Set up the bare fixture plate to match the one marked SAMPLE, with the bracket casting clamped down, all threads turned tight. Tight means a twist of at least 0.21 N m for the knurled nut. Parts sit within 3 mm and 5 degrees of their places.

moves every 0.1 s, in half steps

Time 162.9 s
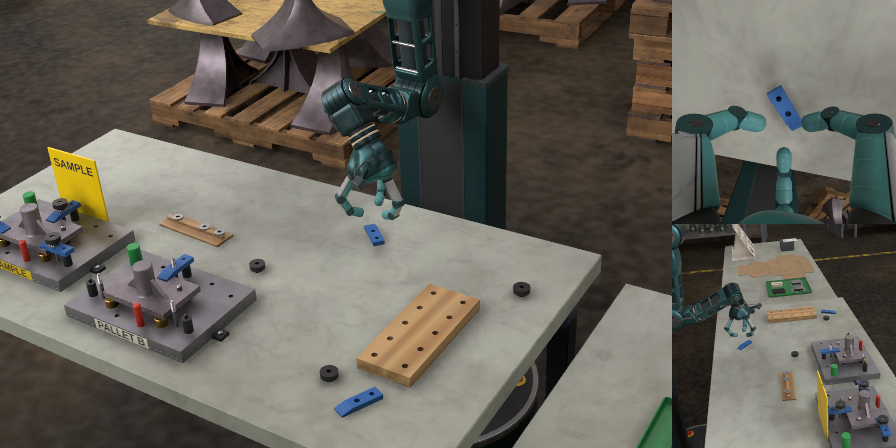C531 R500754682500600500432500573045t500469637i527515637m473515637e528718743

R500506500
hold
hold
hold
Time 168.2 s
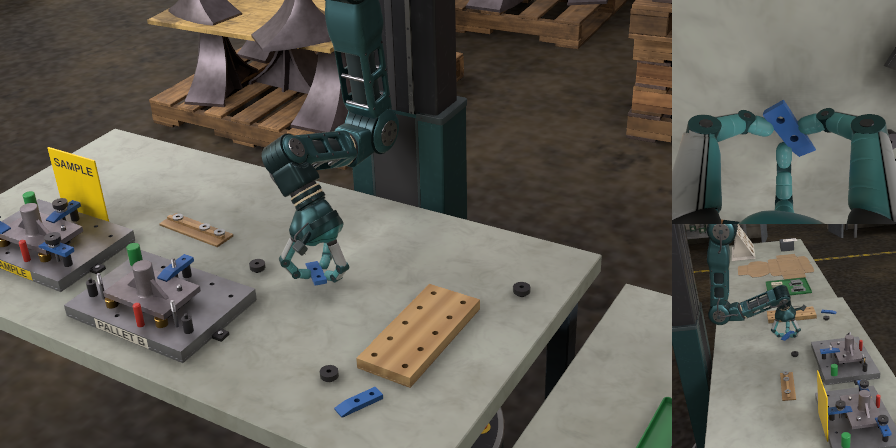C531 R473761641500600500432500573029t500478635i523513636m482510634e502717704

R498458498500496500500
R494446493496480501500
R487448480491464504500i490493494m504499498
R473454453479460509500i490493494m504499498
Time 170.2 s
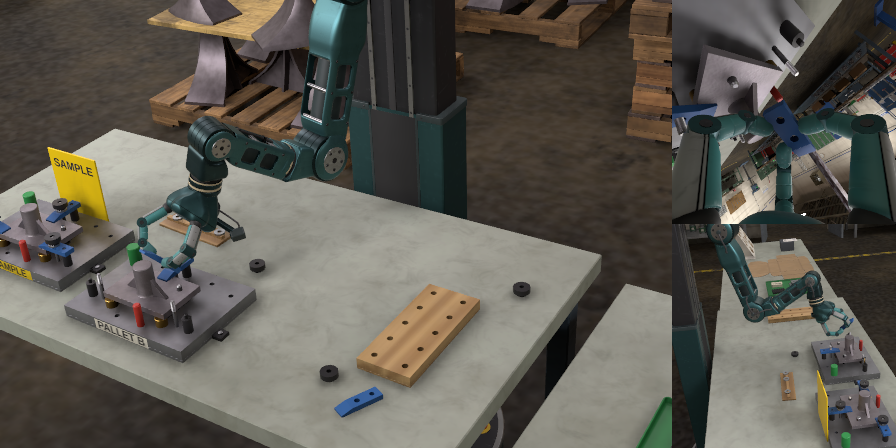C531 R402734621441564450477427435029t500478635i523513636m482510634e476716678

R451498575576456530500i490493494m504500498
R460496579580458519500i490493494m504500498
R467496581582458508500i490493494m504500498
R476496575580456492500i490493494m504500498
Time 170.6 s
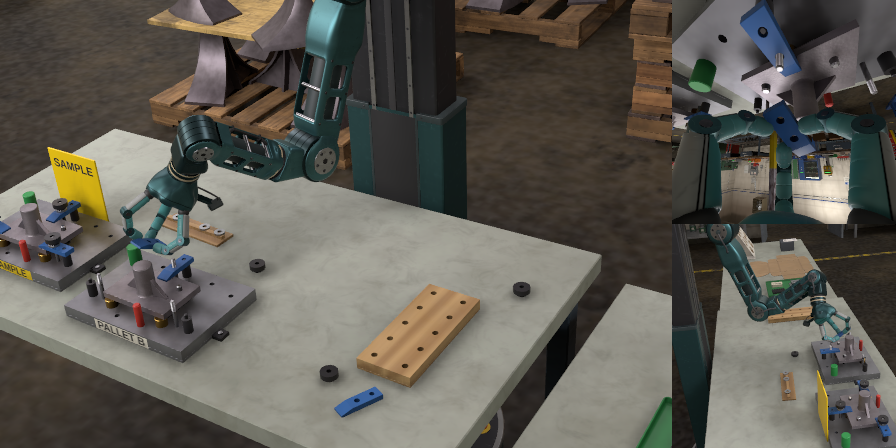C531 R394734638447580472509473404029t500478635i523513636m482510634e472714675

R482500566575456479500i490493494m504500499
R488502546562452465500i490493494m504500499
R494504526549448454500i490493494m504500499
R499504506535444445500i490493494m504500498
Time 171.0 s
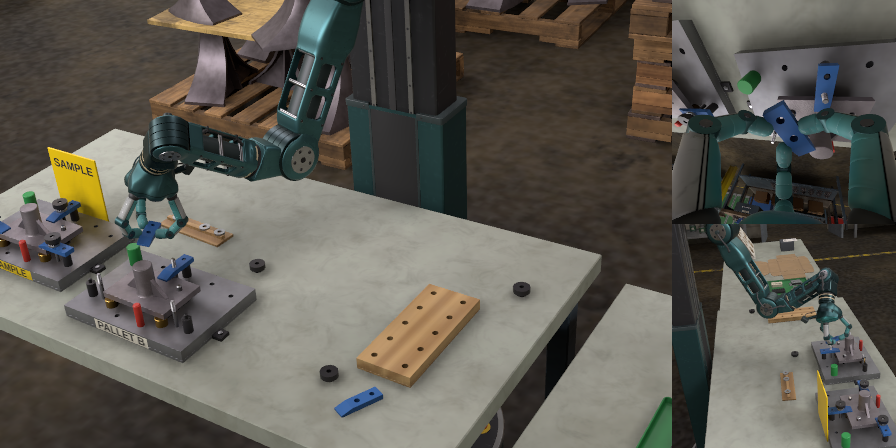C531 R393736647478597495541505409029t500478635i523513636m482510635e462710670

R496502493525440447500i490493494m504500498
R462494478515430466500i490493494m504500498
R426488463505420487500i490493494m504500498
R410484455500416498500i490493494m504500498
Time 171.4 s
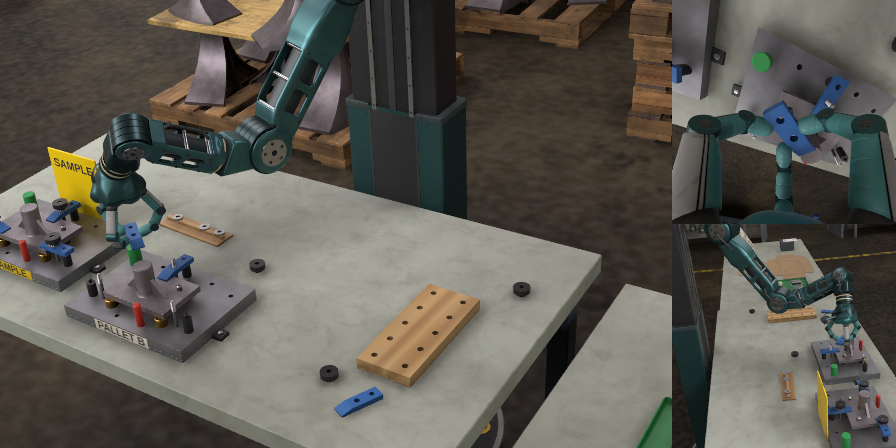C531 R384735642501600500581500441029t500478635i523513636m482510635e451702665

R413488452498416502500i490493494m504500498
R422504454498420502500i490493494m504500498
R437524459498430502500i490492494m504500498
R463538473497456503500i490492494m504500498
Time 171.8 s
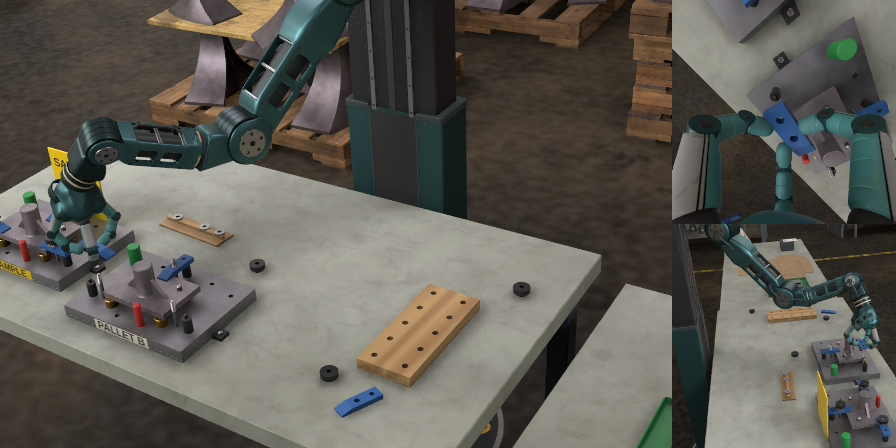C531 R369737633501600501600499490029t500478635i523513636m482510635e442696663

R485544489i490492494m504500498
R500538498i490492494m504500498
R502524498498500502500i490492494m504500498
R502512498i490492494m504501498
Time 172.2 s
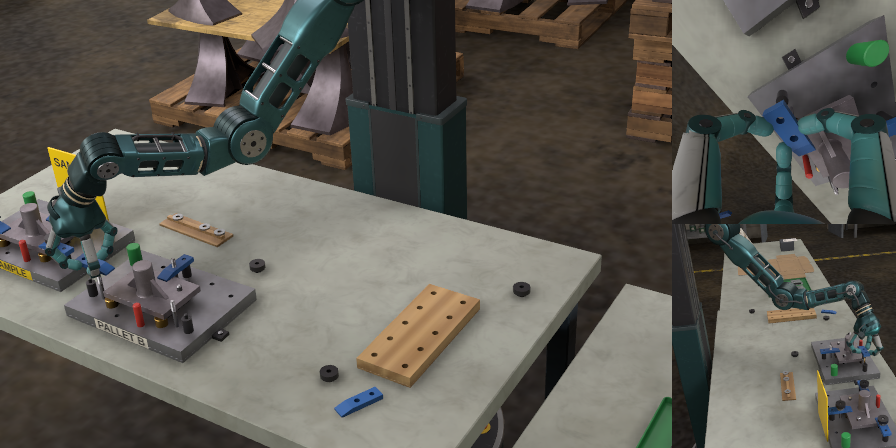C531 R368744632500600500600500493029t500478635i523513636m482510635e443696664

R502508500i490492494m504501498
Ri490492494m504501498
R500502500i490492494m504501498
Ri490492494m504501498
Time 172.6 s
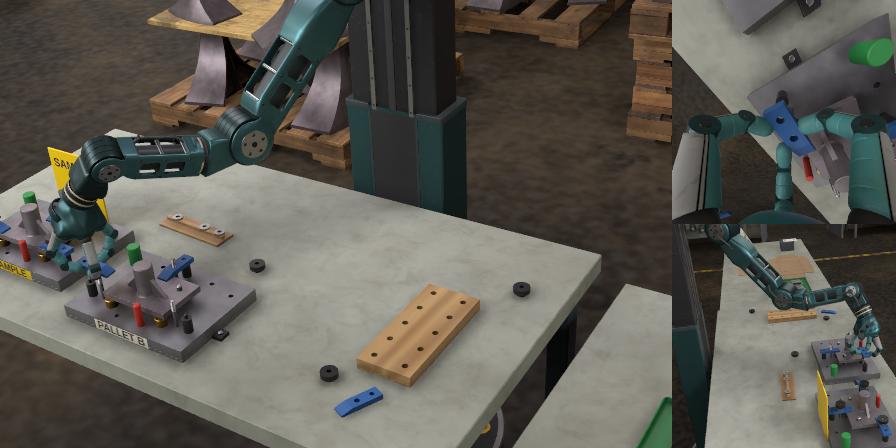C531 R369745632500600500600500493029t500478635i523513636m482510635e443697664

Ri490492494m504501499
Ri490492494m503501499
Ri490492494m503501499
Ri490492494m504501499
R500502500496502499500i490492494m504501499
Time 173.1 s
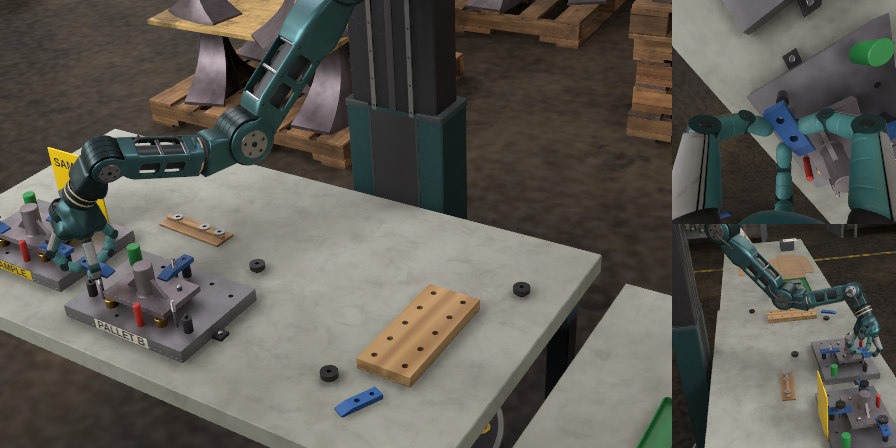C531 R369745632500600500600500493029t500478635i522513636m482510635e443697664

R500504500491504498500i490492494m504501499
R500512500493504497500i490492494m504501498
R502520500i490492494m504501498
R502526502i490492494m504501498
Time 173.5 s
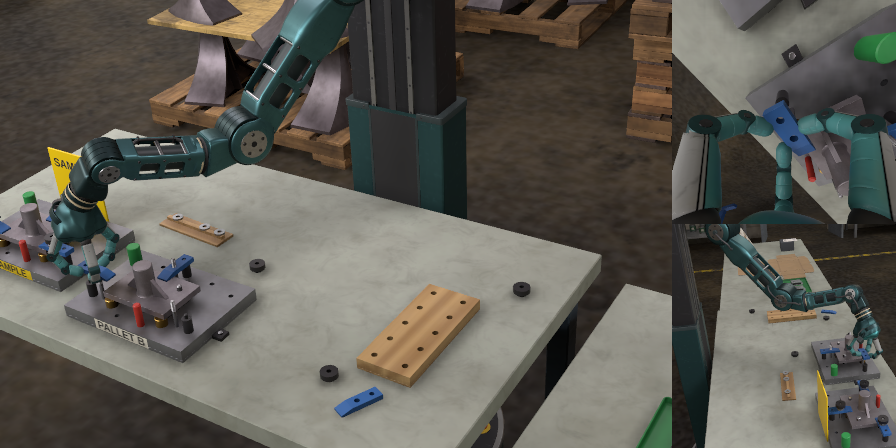C531 R369747632501600496600499491029t500478635i522513636m482510635e443697665

R500526502i490492494m503501498
R500522500i490492494m503501499
R500520500i490492494m503501499
R500516500i490492494m503501499
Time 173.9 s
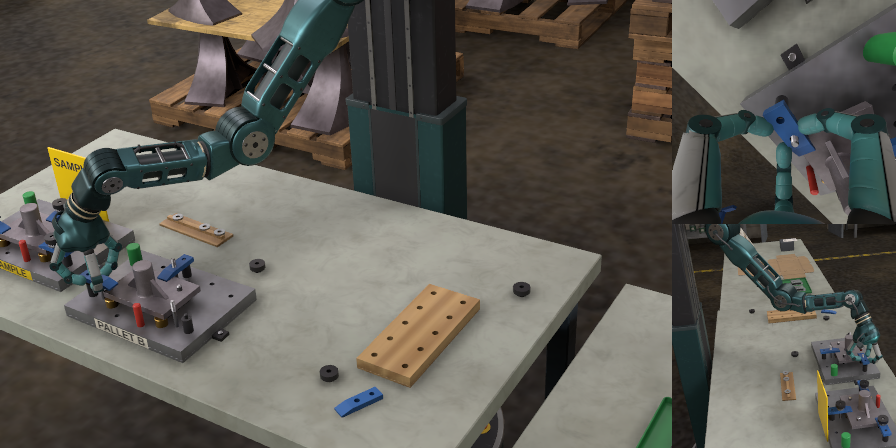C531 R369752632501600496600499491029t500478635i522513636m482510635e443697665

R500510500i490492494m504501499
Ri490492494m504501499
Ri490492494m504501499
R500500500i490492494m503501499
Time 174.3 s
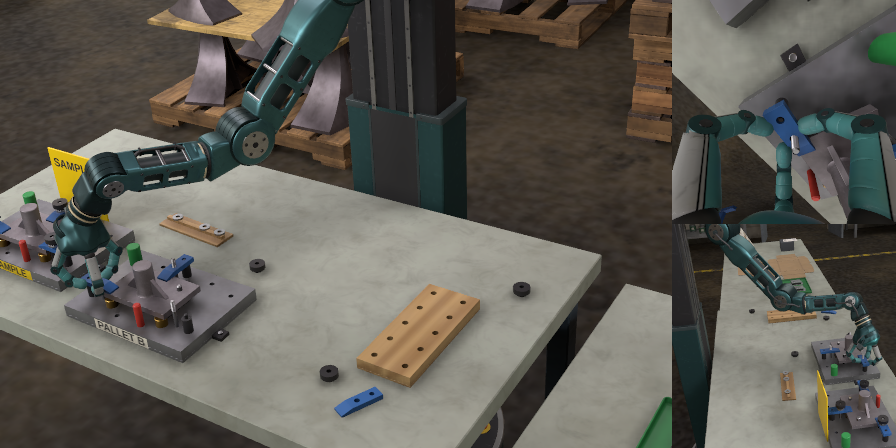C531 R369754632501600496600499491029t500478635i522513636m482510635e443697665

Ri490492494m503501499
Ri490492494m503501499
Rt500503498i492494496m503501499
Rt500501500i497498499m501500500
Rt500499500i501500500m499500500
Rt500498500m499501500
Rt500497500i501501500m498501500
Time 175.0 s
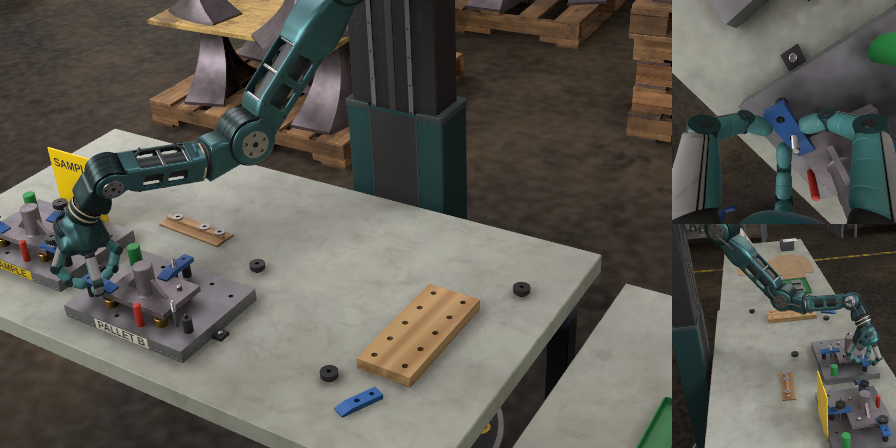C531 R369754632501600496600499491030t500478635i524514636m482511635e443697665

Rt500497500i502501500m497502500
Rt500496500i503502500m496502500
hold
Rt500497501i501501500m497502501
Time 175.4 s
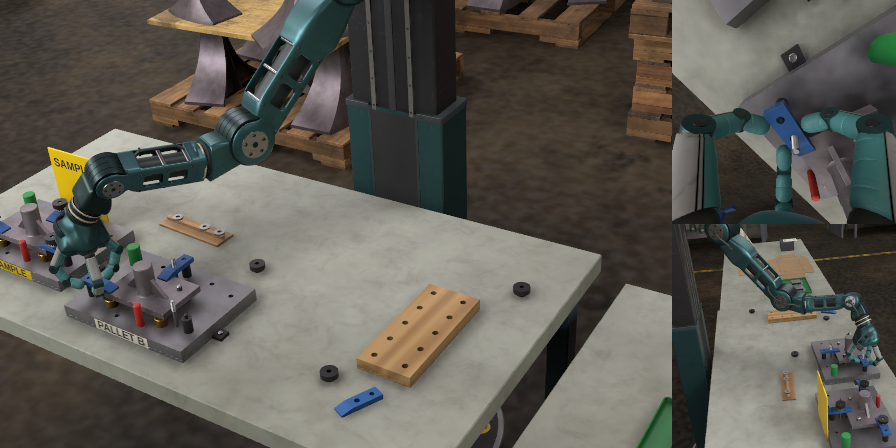C531 R369754632501600496600499491039t500473635i527515636m478513635e443697665

Ri499499500m497502501
hold
Rt500499500
R500496500
R500476500
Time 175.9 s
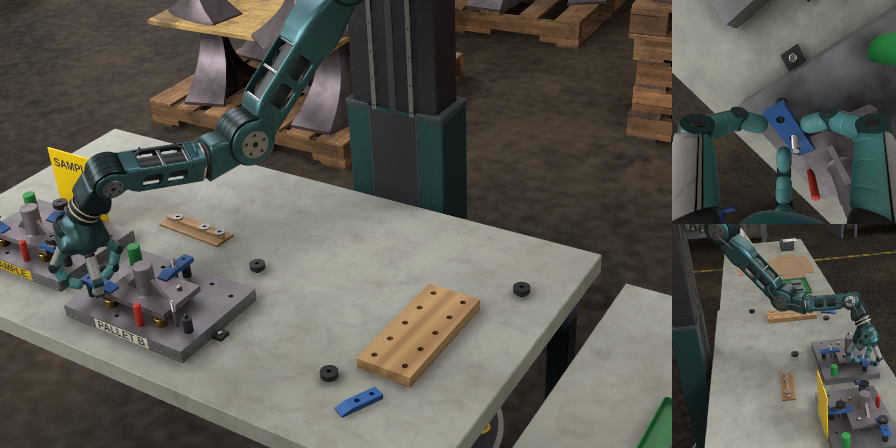C531 R369753632501600496600499491041t500471636i525515636m475514636e443697665

R502450500
R500422500
R507406494500498500500
R534420478500490500500
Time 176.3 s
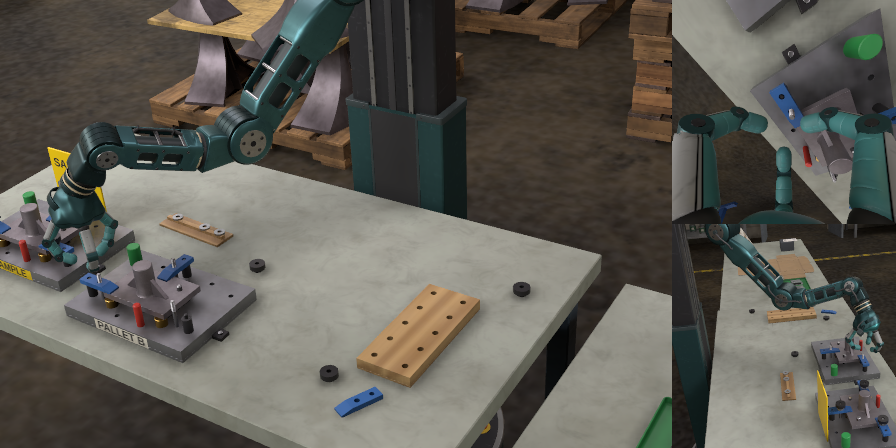C531 R370737632500600496600500492041t500471636i525515636m475514636e442696665

R568450458502482500500
R592482444502476500500
R597498439502474500500
R599510441502474500500
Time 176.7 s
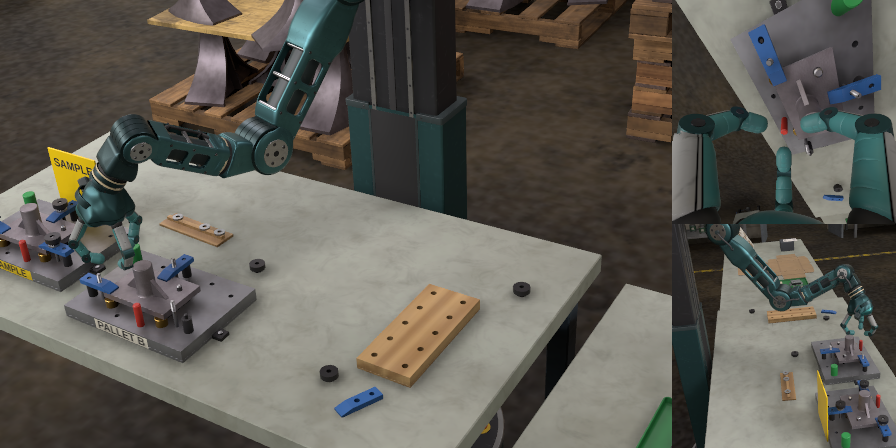C531 R388733620500600497600500509041t500471636i525515636m475514636e451701662

R597512441500474500500
R597514441500474500500
R597512439500474500500
R597512439502474500500
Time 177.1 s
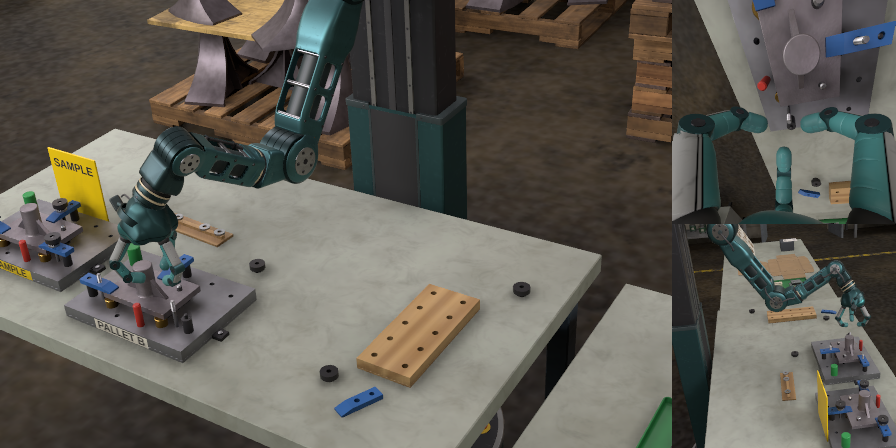C531 R405736609500600497597501525041t500471636i525515636m475514636e462706660

R597512439502474500500
R597512441500474498500
R595512441500474498500
R595512441500474500500
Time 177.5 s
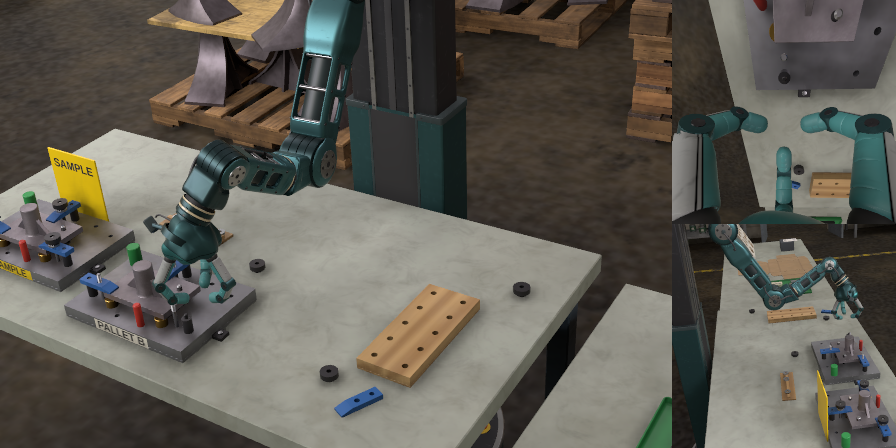C531 R427738595500600498590501544041t500471636i525515636m475514636e471708657

R597512441500474500500
R597510439500474500500
R597510439500474500500
R597510439500474500500
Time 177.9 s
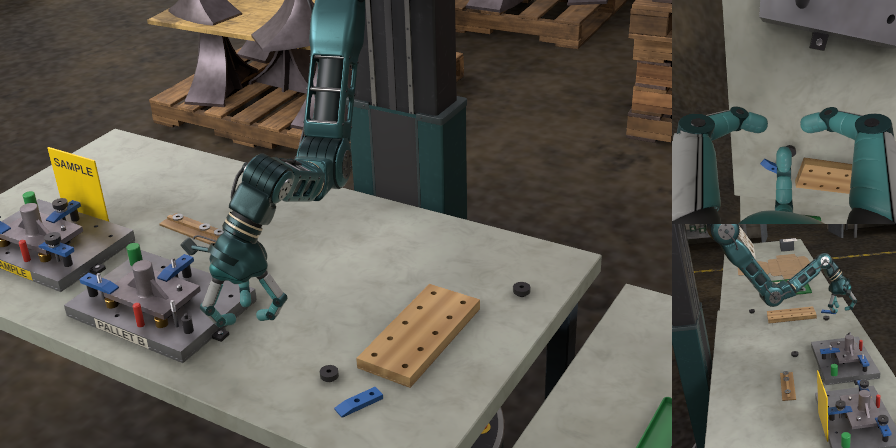C531 R447741583500600499580501560041t500471636i525515636m475514636e479708653

R597512441502474498500
R597512441502474498500
R597510441500476500500
R597512439500476500500
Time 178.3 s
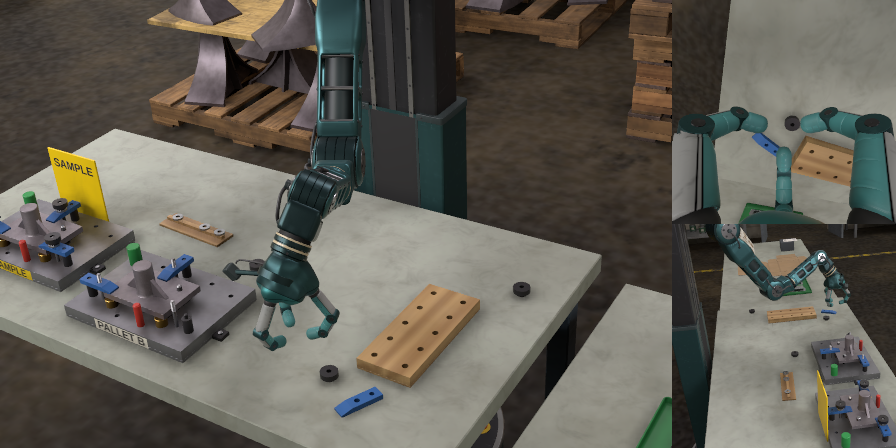C531 R467743570500600500568500574041t500471636i525515636m475514636e486705647

R595512440500474500500
R593516442500474500500
R589520447500476498500
R570530457500482498500
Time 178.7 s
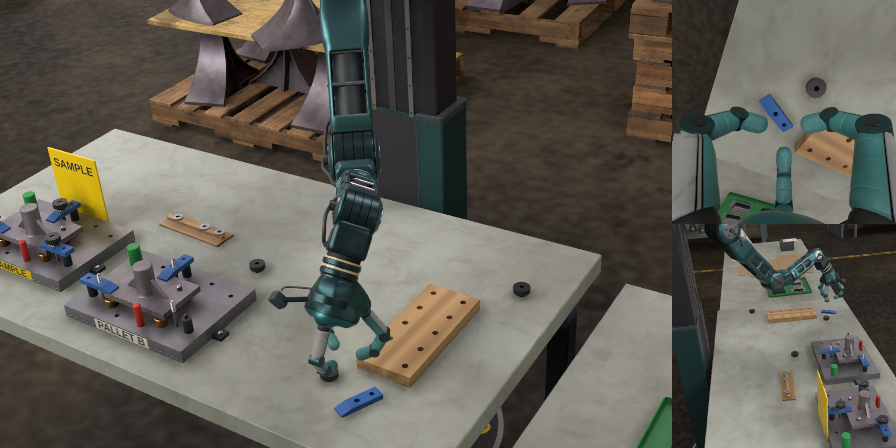C531 R484746560500600501555499583041t500471636i525515636m475514636e493699639

R549538471498488498500
R526536486498494500500
R507526496
R498516500
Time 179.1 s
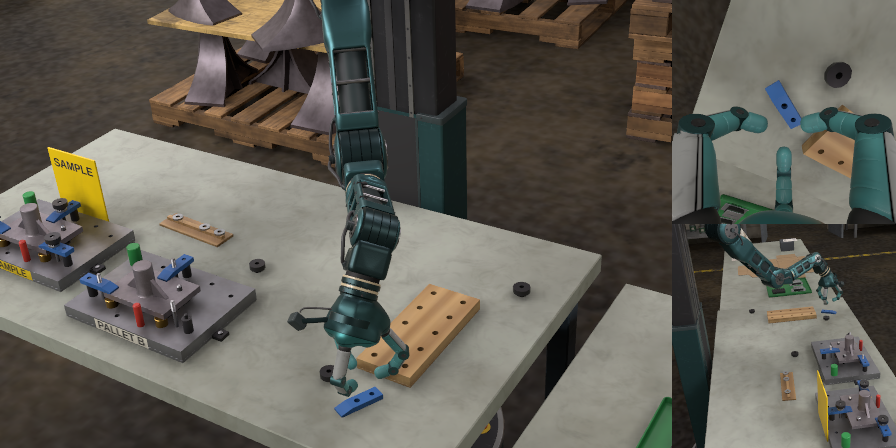C531 R491753556500600501550500586041t500471636i525515636m475514636e496697637

R498512500
hold
R500502500
hold
hold
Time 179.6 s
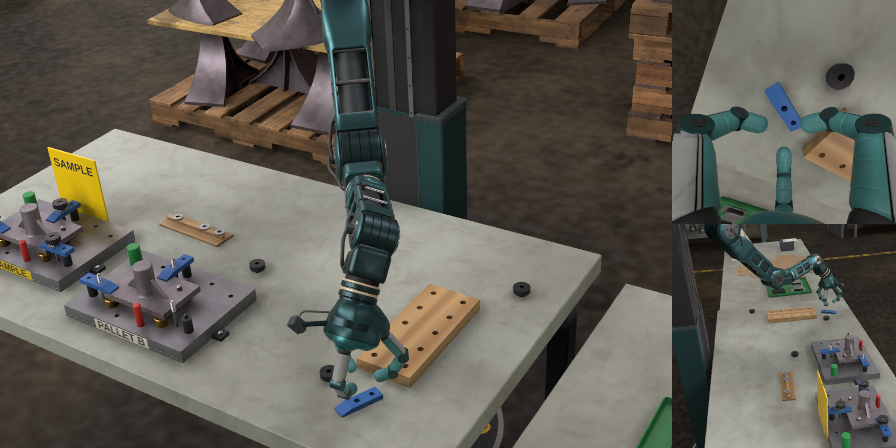C531 R490755556500600500550500586041t500471636i525515636m475514636e496697637

R498520498t500498500i501501500m498501500
R498540498
R498554500
R500552500
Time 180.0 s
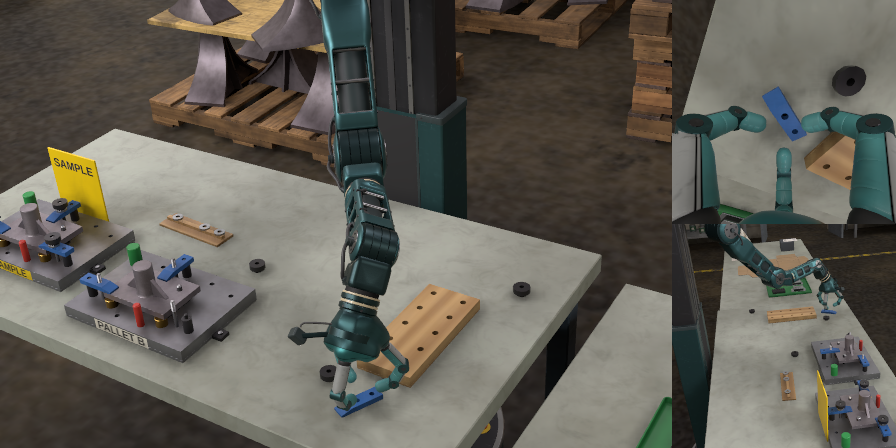C531 R490761556500600500550500586044t500469636i526515636m473515636e496697636

R500542500
R500528500
R500514500
hold
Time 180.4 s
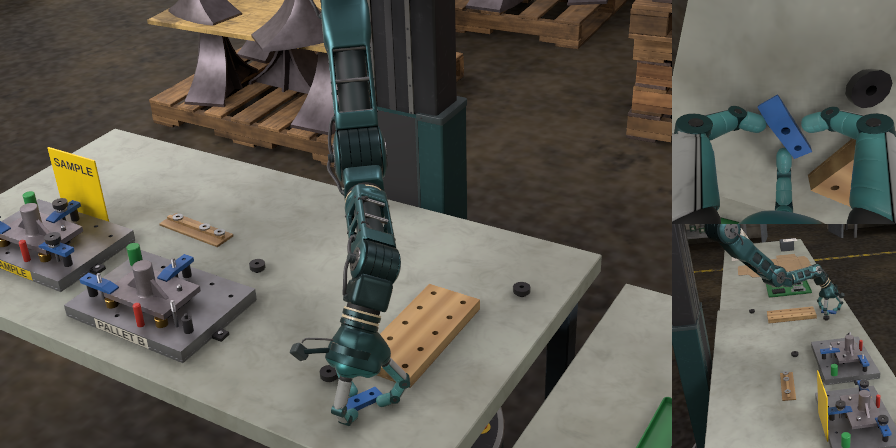C531 R490767555500600500550500586044t500469636i526515636m473515636e496696635

Ri498499500m501499500
Rt500502500i496497499m504498499
Rt500503499i495497498m505497498
Rt500507498i491495496m509495496
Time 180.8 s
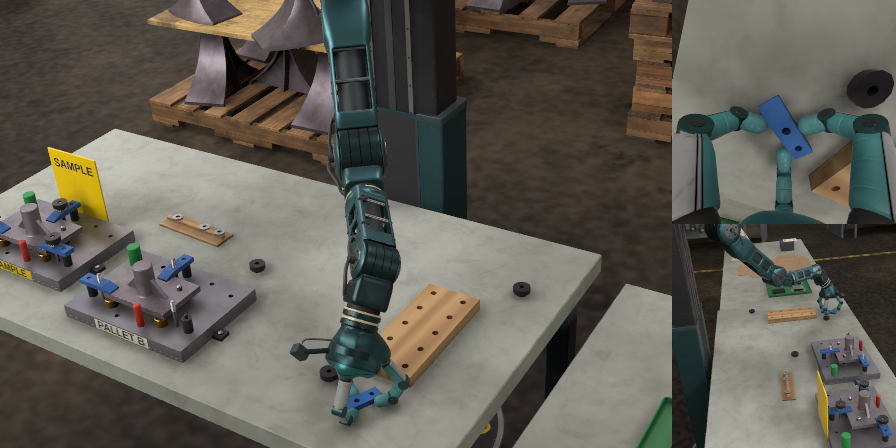C531 R490768555500600500550500586037t500471635i522513635m477513634e496696635

Rt500507497i492495496m509495496
Rt500506498i492496497
R500496502t500504499
R498480500
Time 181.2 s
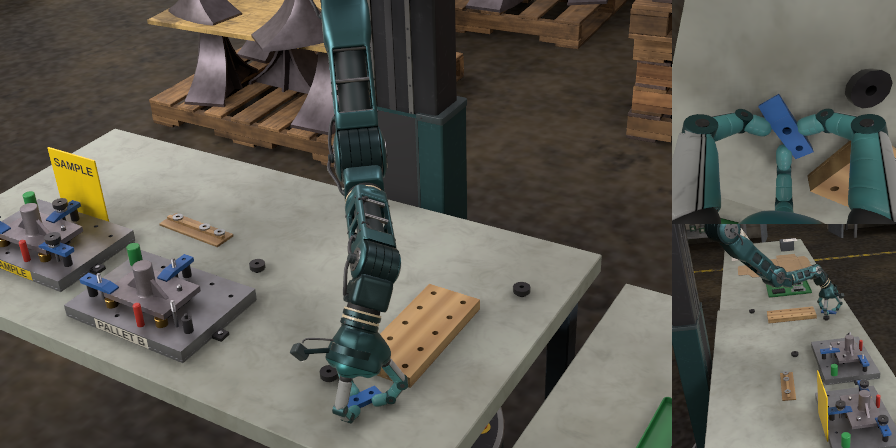C531 R490767556500600501550500586031t500476634i522513635m480512634e496696635

R492462502500502500500
R476450512500508500500
R457450528500516500500
R435454539500526500500
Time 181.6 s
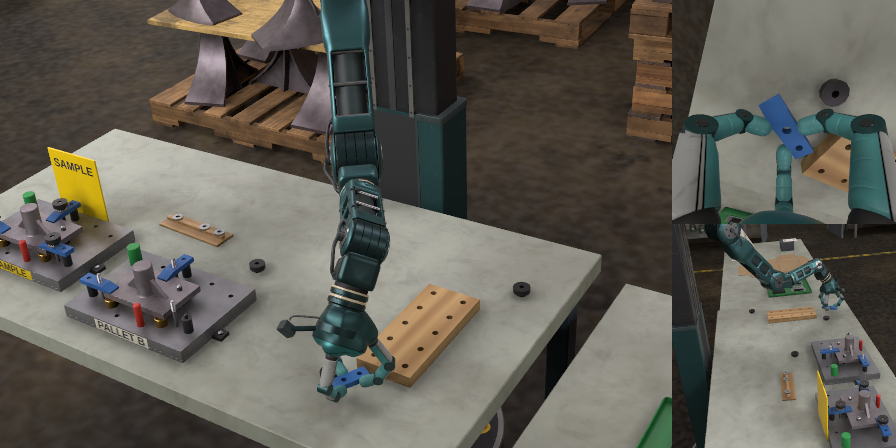C531 R484758559500600500557500582031t500476634i522513635m480512634e494699639

R421464549500532500500
R411470553502534500500
R408474556502536500500
R406472556500538500500
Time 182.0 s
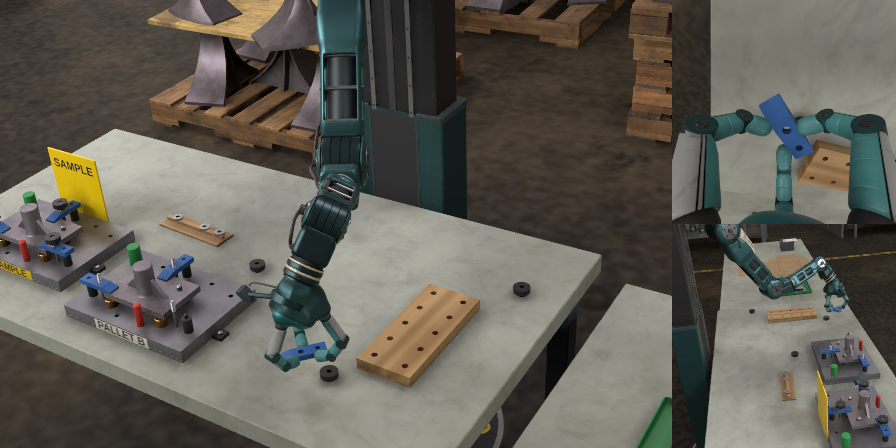C531 R466752570500600500576500566031t500476634i522513635m480512634e488704646

R404474557500538500500
R406474556502536502500
R406472556502536502500
R406472556502536502500
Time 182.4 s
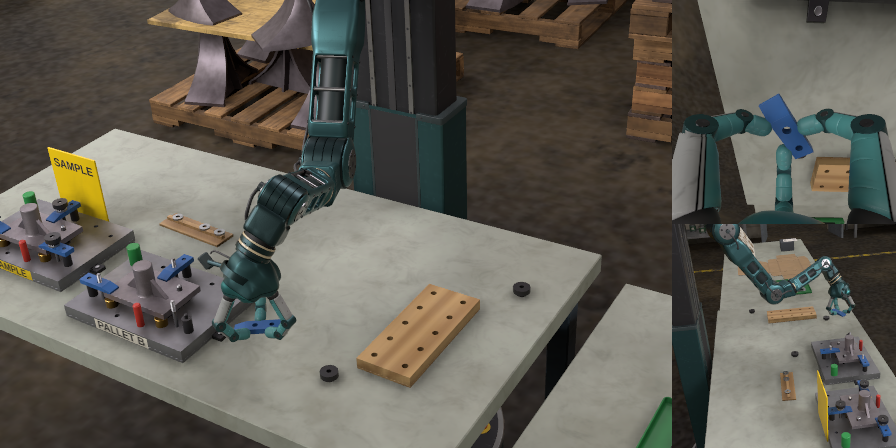C531 R447746582500600500590500544031t500476634i522513635m480512634e481706651

R406474556502538500500
R406474556500538500500
R406472556500536502500
R408474558500536502500
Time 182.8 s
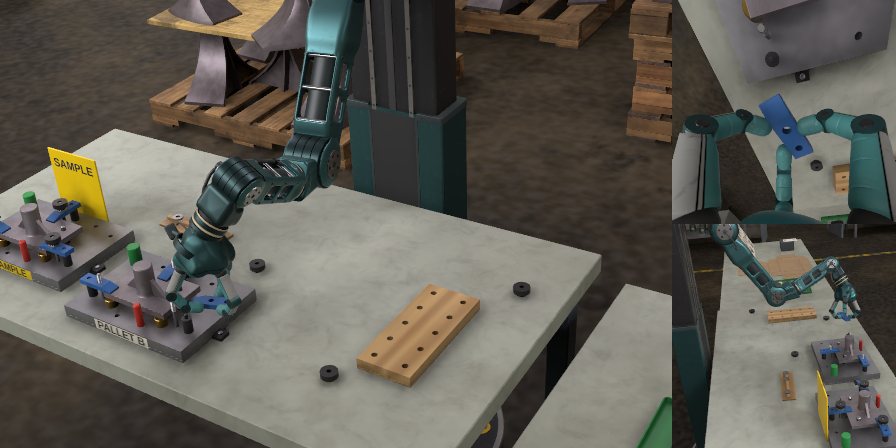C531 R428741594500600500598500519031t500476634i522513635m480512634e474706653

R408476556502536500500
R413488552502534500500
R424500544500530502500
R452518531500520502500
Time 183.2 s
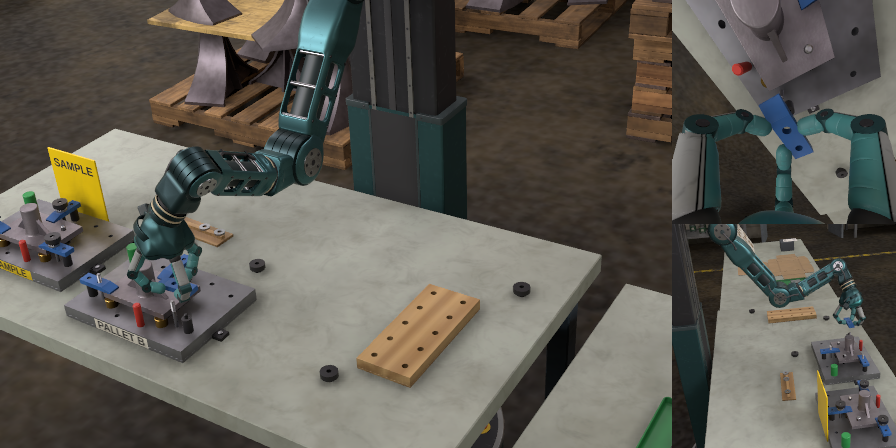C531 R411740604500600500600500496031t500476634i522513635m480512634e465704654

R477526515500510502500
R493526506m506497497
R500516500
R502510498
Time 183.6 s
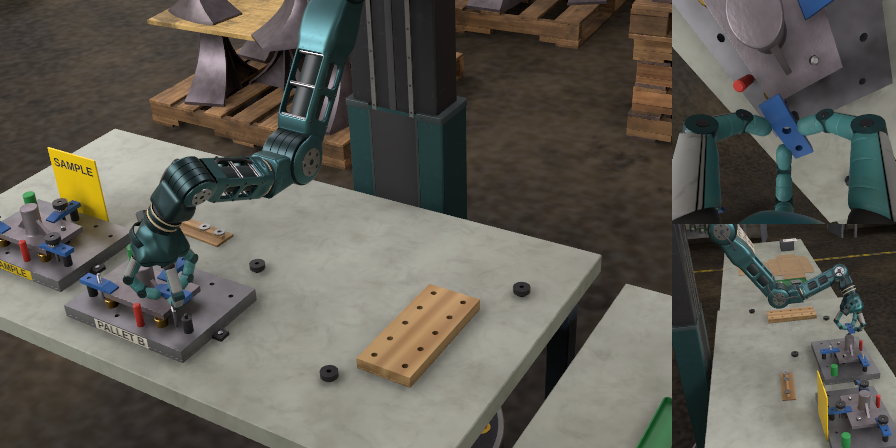C531 R409744605500600500600500493031t500476634i522513635m480512634e465705655

hold
R500504500
hold
hold
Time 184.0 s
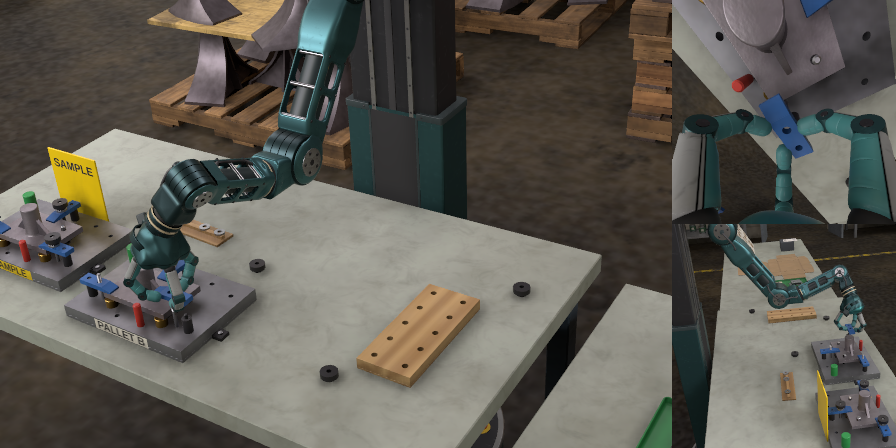C531 R409745605500600500600500493031t500476634i522513635m480512634e465705655

hold
R500500500
R500504500498500500500
R500514500
R500522502
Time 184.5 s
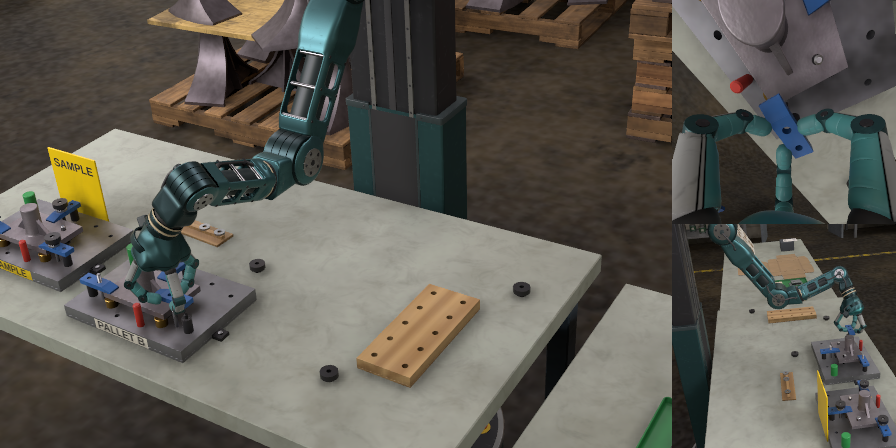C531 R409747605500600499600500493031t500476634i522513635m480512634e465705656

R500526500
R500526500
R500524500
R500522500
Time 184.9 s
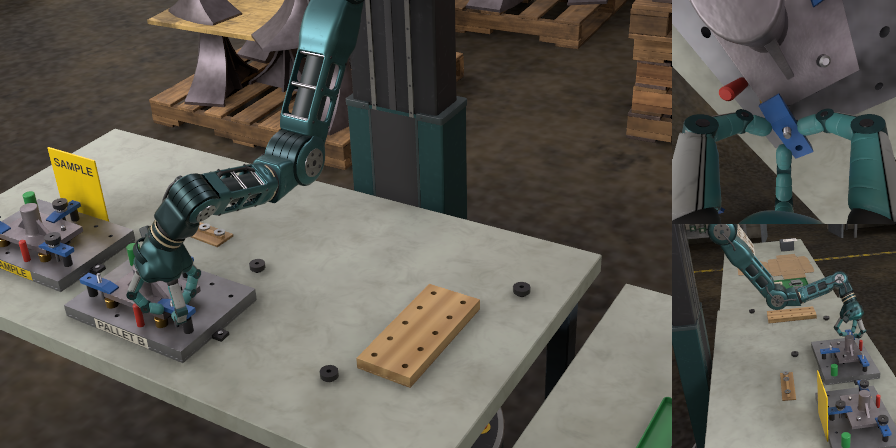C531 R409752605500600499600500493031t500476634i522513635m480512634e466706657

R500516500
R500512500
hold
hold
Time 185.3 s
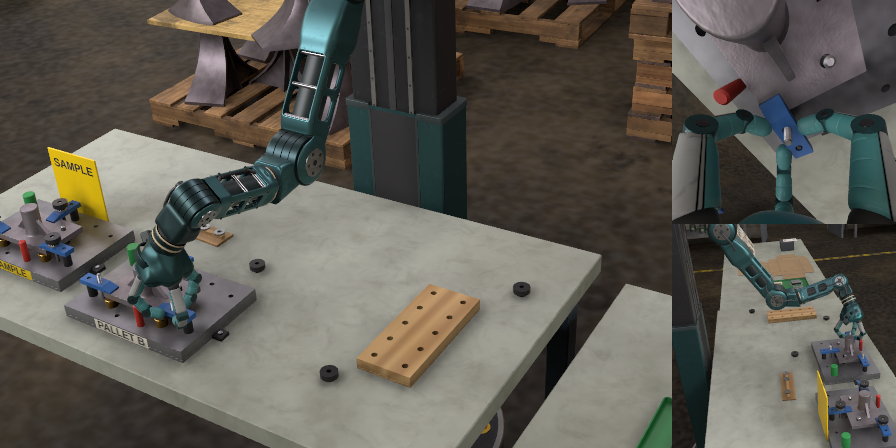C531 R409754605499600499600500493031t500477634i522513635m480511634e466706657

hold
Rt500501500i494497498m503498499
Rt500497501i499499500m499501501
Rt500495502i503502501m495503502
Rt500494502i504502501m494503502
Rt500495502i504502502m494503502
Rt500498501i502501501m497502501
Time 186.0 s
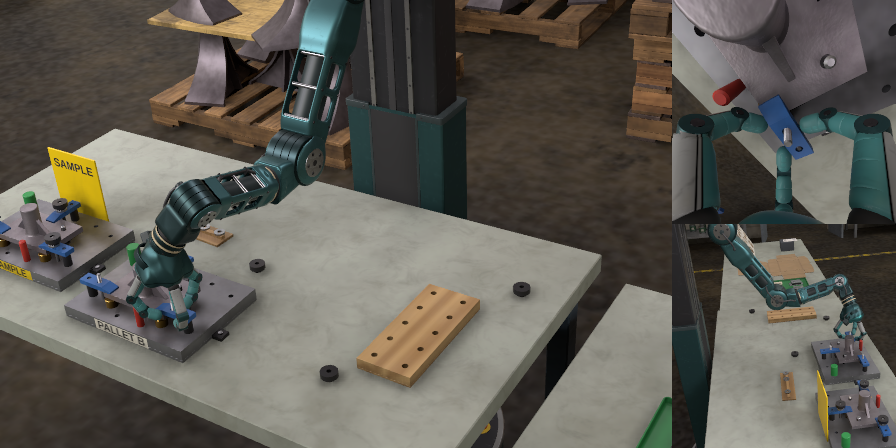C531 R409754605500600499600500493041t500471636i525514636m475514636e466706657

Rm499500500
Rt500501500
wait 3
R500498500
R500480500
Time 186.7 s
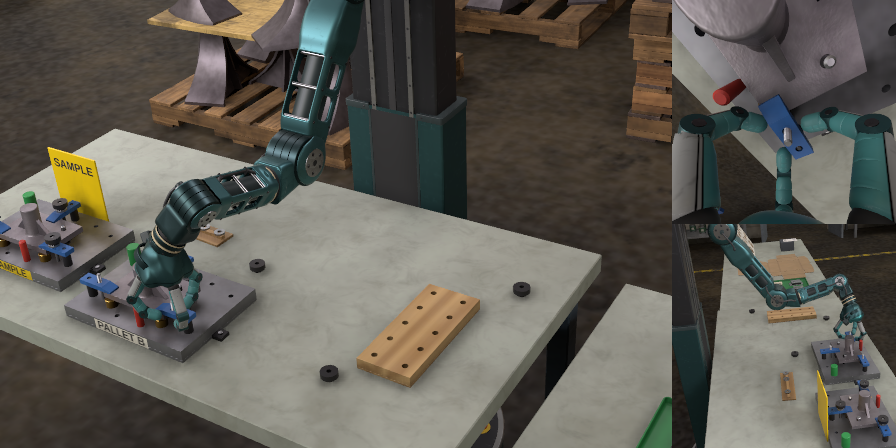C531 R409754605500600499600500493042t500471637i526515637m474515636e466706657

R500458500
R500436500
R501426506500502500500
R503436532500508500500
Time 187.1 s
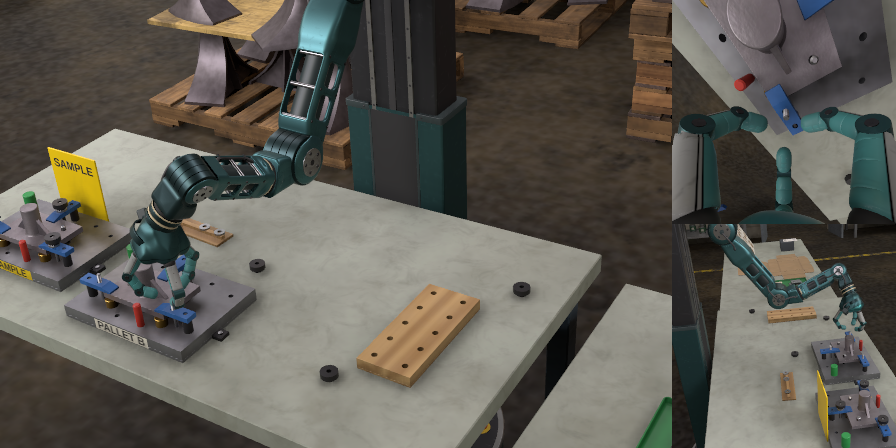C531 R410741606499600499600501492042t500471637i526515637m474515636e465705656

R507456566502514500500
R511482594502520498500
R512500606502524498500
R513512610502528498500
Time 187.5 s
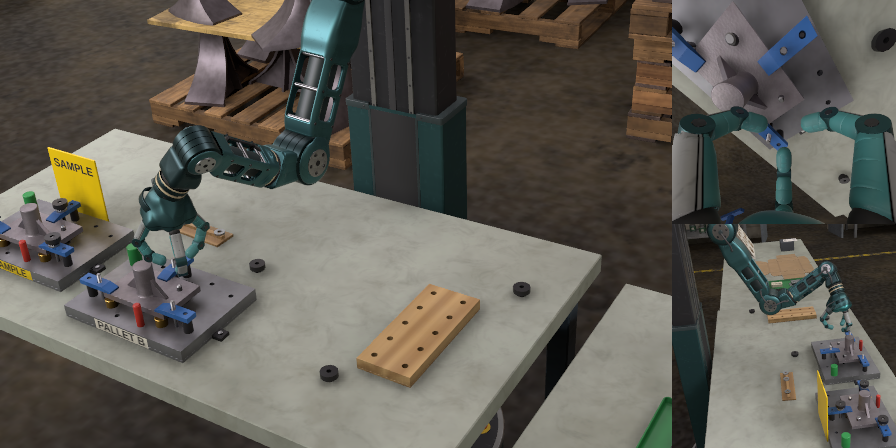C531 R412738625500600499597500478042t500471637i526515637m474515636e467710664

R513512610502530500500
R512512608502534500500
R513512604502536500500
R511512596502538500500
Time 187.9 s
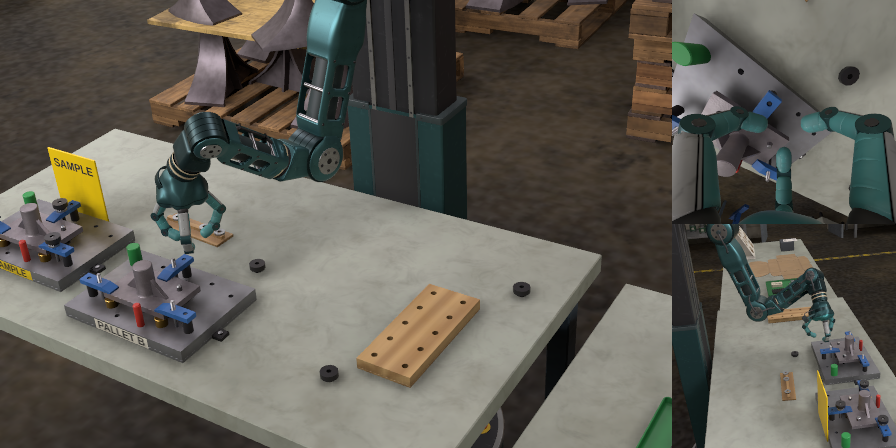C531 R415740647500600499589500455042t500471637i526515637m474515636e473715676

R510510590502538500500
R509510584502536500500
R509510578502536500500
R508508572502538500500
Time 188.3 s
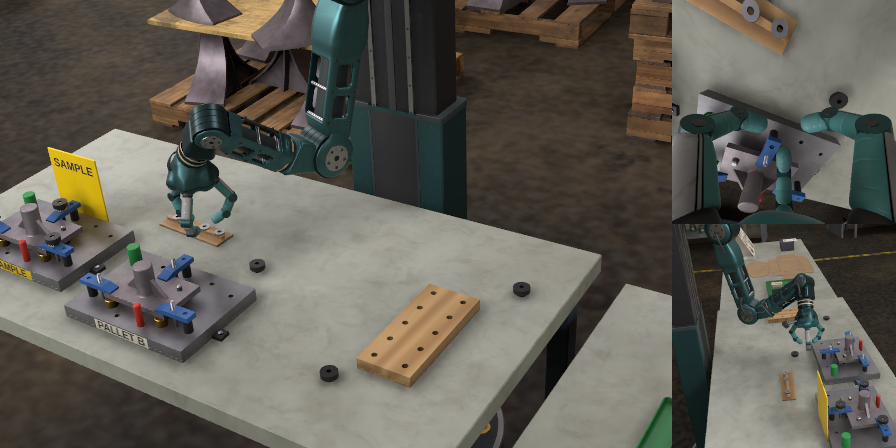C531 R417742664500600500574500433042t500471637i526515637m474515636e478717683

R508506570502538500500
R510508570502536500500
R509510568502536500500
R506514564502536500500
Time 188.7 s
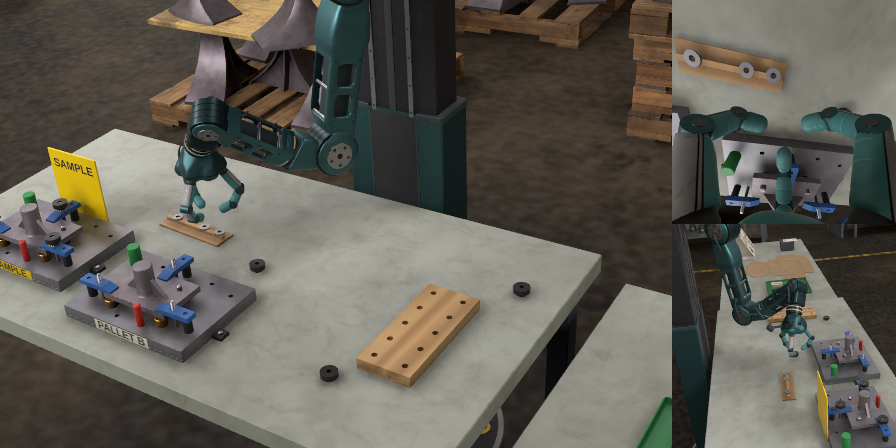C531 R419744678500600500554500416042t500471637i526515637m474515636e481718687

R505518558500534500500
R505528548500528500500
R506536536502522500500
R502534520502512500500
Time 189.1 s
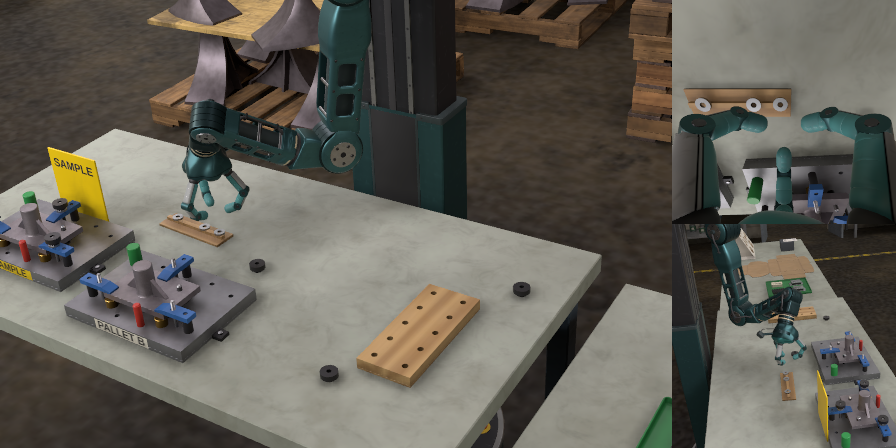C531 R420750687500600500537500407042t500471637i526515637m474515636e484718690

R501526506
R500518500
R500512500
hold
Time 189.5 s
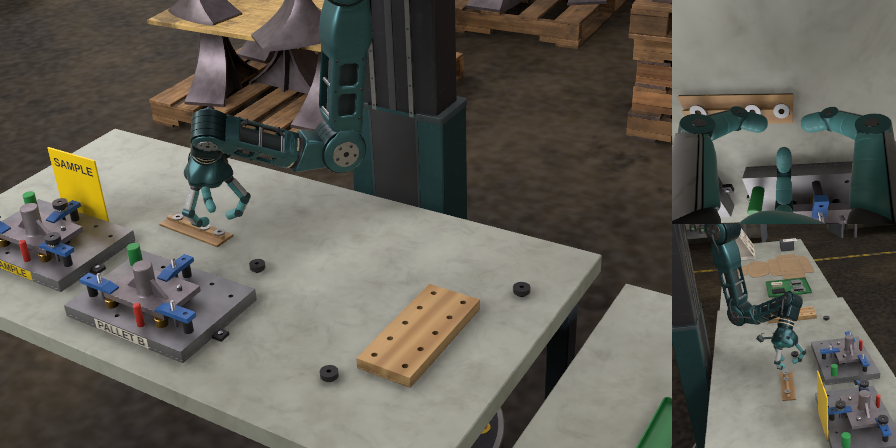C531 R420753687500600500537500407042t500471637i526515637m474515636e485718691

hold
hold
R501516506t500505500i495497500m504498500
R503534514
